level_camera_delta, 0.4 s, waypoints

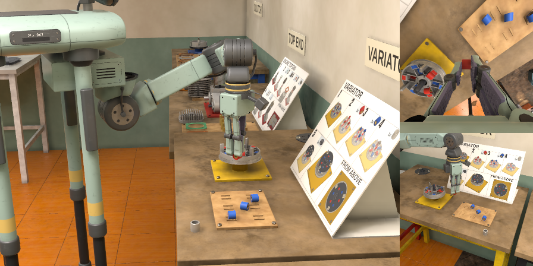R 91 433 1273, 0 100 -1, -61 -1 -79, 17. Base. Camera 555, 0 30 96, 100 1 0

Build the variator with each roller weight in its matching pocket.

R527482592501417500496 B500500500
